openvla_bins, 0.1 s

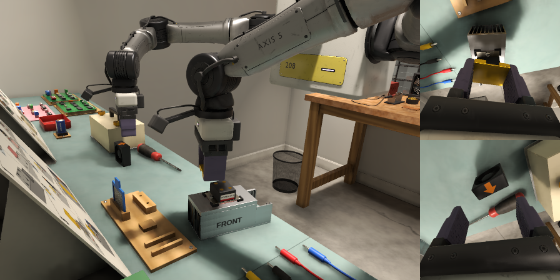R -235 -36 851, -3 94 33, -32 -32 89, 76. L 2 52 565, -3 94 33, -18 -33 92, 47. Camera 368, 3 -94 -34

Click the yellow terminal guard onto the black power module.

125 126 126 128 115 123 205 133 128 129 128 116 124 110
